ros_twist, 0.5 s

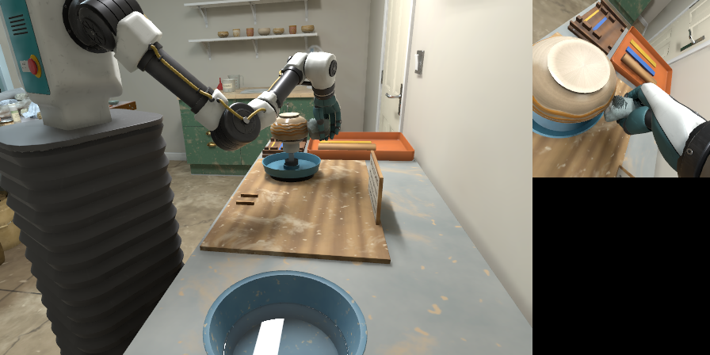R 512 -400 144, -14 -13 -98, 91 37 -18, 0, tips 15 47 121, 23 59 125, 4 56 125, -13 51 122, -28 54 109. Base. Camera -405 -890 412, 73 58 -36, 60 -80 -5

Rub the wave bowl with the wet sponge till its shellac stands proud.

twist: {linear: {x: -0.110, y: -0.010, z: -0.053}, angular: {x: 0.22, y: 0.05, z: -0.48}}
gripper: {position: 0.000}
thumb: {thumb_x: 0.000, thumb_y: 0.000, thumb_z: 0.000}
index: {index_x: 0.000, index_y: 0.000, index_z: 0.000}
middle: {middle_x: 0.000, middle_y: 0.000, middle_z: 0.000}
ring: {ring_x: 0.000, ring_y: 0.000, ring_z: 0.000}
little: {little_x: 0.000, little_y: 0.000, little_z: 0.000}
cmd_vel: {linear: {x: 0.001, y: 0.000}, angular: {z: -0.001}}
